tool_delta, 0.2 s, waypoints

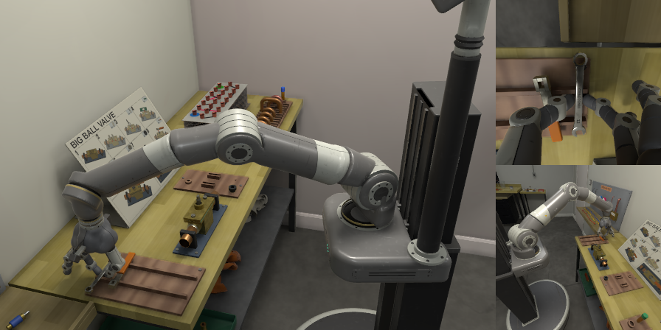R -434 907 967, -6 100 7, -94 -8 34, 12, tips 0 -18 175, 30 95 176, 0 17 178, -30 94 176. Base. Camera 932, -2 52 85, 100 4 0

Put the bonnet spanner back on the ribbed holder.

R500500500500500500504t500497500i500500500m500501499r500500500
